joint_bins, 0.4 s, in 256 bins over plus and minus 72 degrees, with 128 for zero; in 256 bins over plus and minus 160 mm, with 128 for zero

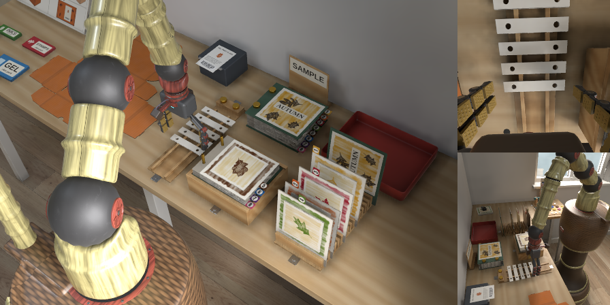R joints -28 57 -6 109 -1 19 30, 537 272 825, 1 0 -100, -1 -100 0, 132. Torso joints 322. Base. Camera -253 -620 2075, 49 45 -75, 61 -79 -8

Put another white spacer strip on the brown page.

128 129 128 128 128 128 128 255 128 128 128 128
